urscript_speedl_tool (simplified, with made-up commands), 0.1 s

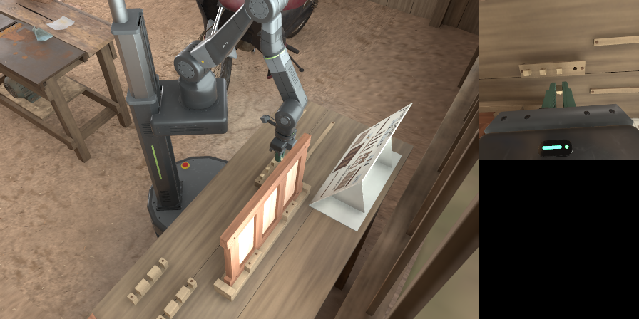R 131 1196 994, -7 100 2, 55 3 83, 12. Base. Camera 2072, -1 77 63, 100 1 0

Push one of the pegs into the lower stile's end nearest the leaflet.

speedl(in_tool([-0.018, -0.055, 0.011, -0.03, -0.68, 0.02]), a=5)
rq_move(255)
set_base([0.000, 0.000, 0.00])
